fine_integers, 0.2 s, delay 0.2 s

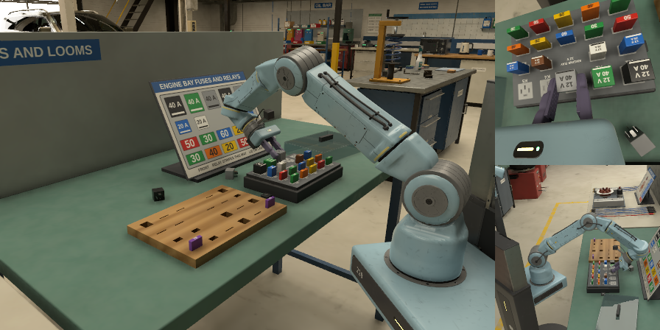R 301 -415 78, -52 59 -62, 75 66 0, 27. Base. Camera 576 676 429, -16 -93 -33, -99 17 0
30069,-41536,7777,-9408,-20745,-4531,2685,0,0,0

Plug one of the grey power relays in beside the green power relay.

30087,-41460,7201,-9357,-20725,-4623,1798,-12,-19,0
